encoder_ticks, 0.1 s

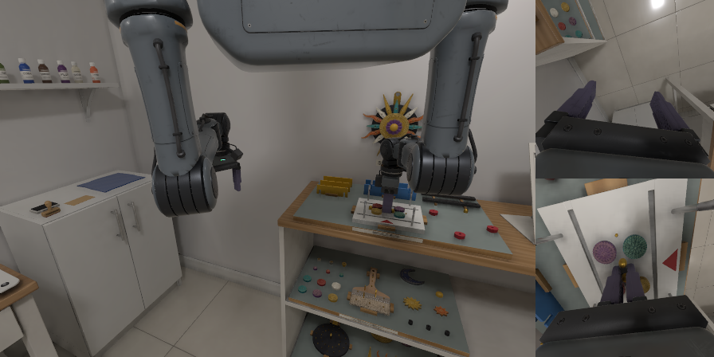R joints -10 -3 25 98 -31 -88 -53, 345 -351 47, 0 0 -100, -86 51 0, 12. L joints -11 -4 -2 115 -16 -105 46, 359 200 148, 0 0 -100, -50 87 0, 94. Torso joints 615. Base. Camera -425 118 456, 94 -8 -33, -9 -99 -4
1940,2010,2331,3166,1694,1048,1441,12,1920,2006,2029,3356,1870,859,2571,94,615,0,0,2048

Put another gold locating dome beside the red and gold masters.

1940,2010,2330,3165,1695,1047,1442,27,1920,2006,2029,3356,1870,858,2571,94,615,0,0,2048
